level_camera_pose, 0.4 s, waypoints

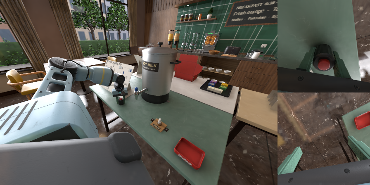R 324 119 -32, 0 100 0, -50 0 86, 110. L -144 455 608, -1 100 1, -97 0 -23, 40. Camera 474, 0 51 86, 100 0 0
R581530242500600500450500586110 L464614402499600501403500477040

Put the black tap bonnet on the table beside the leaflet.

L464615402499600501402500483031
